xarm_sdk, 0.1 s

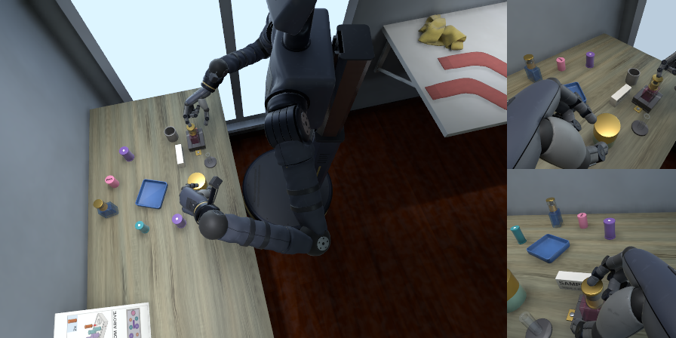R 397 14 126, -7 69 -72, 99 15 5, 29, tips 15 16 124, 18 77 125, 6 44 74, -10 41 66, -22 39 59. L 323 329 235, -14 -61 -78, -97 22 0, 15, tips 15 -26 124, 15 -68 126, 6 -44 74, -10 -40 66, -21 -39 59. Base. Camera 120 673 1107, 5 -43 -90, -100 -4 -3
right.set_servo_cartesian([396.9, 14.1, 125.9, 176.3, -43.8, 101.3])
right.set_gripper_position(260)
right.move_thumb(15.0, 15.8, 124.5)
right.move_index(18.3, 76.7, 124.8)
right.move_middle(6.3, 43.7, 74.2)
right.move_ring(-10.1, 40.6, 65.8)
right.move_little(-21.7, 38.8, 59.3)
left.set_servo_cartesian([322.7, 328.6, 235.3, -179.8, -38.9, -103.2])
left.set_gripper_position(132)
left.move_thumb(15.0, -25.8, 124.3)
left.move_index(15.3, -67.7, 125.7)
left.move_middle(6.4, -43.8, 73.8)
left.move_ring(-9.6, -39.9, 65.7)
left.move_little(-21.2, -39.1, 59.3)
base.move(0.0, 0.0, 0.0)

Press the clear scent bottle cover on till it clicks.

right.set_servo_cartesian([395.4, 16.7, 108.8, 180.1, -42.8, 99.0])
right.set_gripper_position(264)
right.move_thumb(15.1, 15.3, 124.5)
right.move_index(12.2, 78.4, 126.0)
right.move_middle(6.3, 43.8, 73.7)
right.move_little(-21.4, 38.8, 59.3)
left.set_servo_cartesian([325.2, 329.7, 234.6, -179.9, -39.0, -103.0])
left.set_gripper_position(137)
left.move_thumb(15.1, -25.7, 124.3)
left.move_index(15.2, -67.4, 125.7)
left.move_middle(6.3, -43.9, 73.7)
left.move_little(-21.4, -39.6, 59.3)
